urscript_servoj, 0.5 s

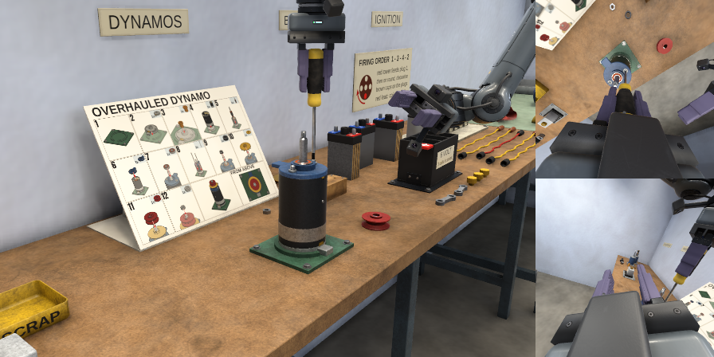R joints 27 6 -102 28 55 63 45, 389 57 276, 11 98 15, 85 -18 50, 44. L joints 26 -6 -7 67 -39 -95 -8, 548 105 312, -1 1 -100, -84 -55 0, 30. Torso joints 774. Base. Camera 143 942 427, 49 -82 -30, -86 -52 -1
servoj([0.4717, 0.1015, -1.7832, 0.4802, 0.9633, 1.1019, 0.7894]) # right
rq_move(135) # right
servoj([0.4575, -0.1091, -0.1217, 1.1646, -0.6854, -1.6595, -0.1472]) # left
rq_move(174) # left
set_torso([0.774])
set_base([0.000, 0.000, 0.0000])

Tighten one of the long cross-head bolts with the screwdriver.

servoj([0.4725, 0.1028, -1.7864, 0.4826, 0.9659, 1.0988, 0.7915]) # right
servoj([0.5631, -0.0612, -0.1440, 1.0166, -1.1850, -1.5596, -0.7898]) # left
rq_move(255) # left
set_base([0.000, 0.000, 0.0003])
